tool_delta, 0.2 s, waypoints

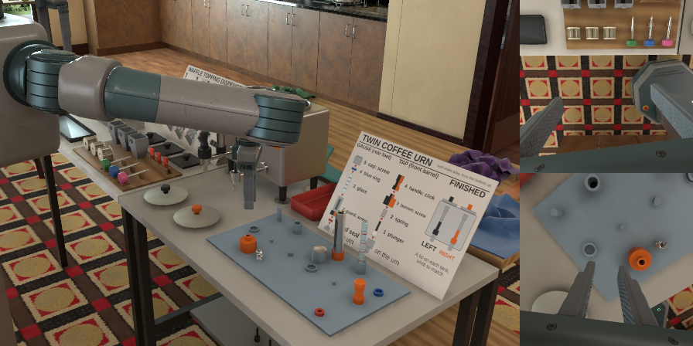R -22 672 1326, 0 100 1, -13 1 -99, 34. L -650 358 1810, 0 100 0, 71 0 -71, 128. Base. Camera 790, 0 41 91, 100 -1 0

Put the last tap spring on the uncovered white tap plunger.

R522557523500500521500 L500500500500500500500 B500500500
